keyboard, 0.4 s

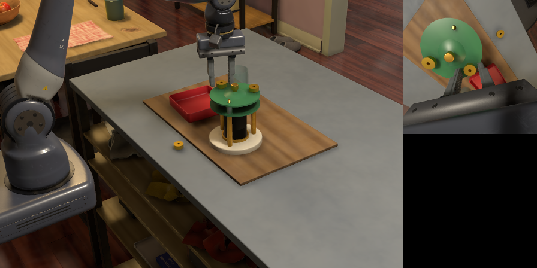R 22 676 1358, 0 100 -1, -99 0 -14, 36. Base. Camera 842, -2 52 85, 100 4 0

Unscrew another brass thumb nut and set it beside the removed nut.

> f3
